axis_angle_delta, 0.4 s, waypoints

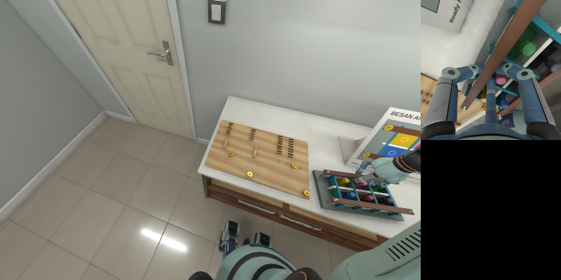R 432 -323 873, 0 2 -100, -99 -16 -1, 22, tips 0 -23 146, 14 9 146, -16 10 145. Base. Head 19 58. Camera 40 233 1473, 51 18 -84, 33 -94 0

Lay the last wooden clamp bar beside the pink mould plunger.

position: 0.0 0.0 -0.3; gripper: 0.8; thumb: 0.0 0.5 -0.2; index: -0.1 -0.4 -0.1; middle: 0.0 -0.3 -0.1
base: 0.0 0.0 0.0
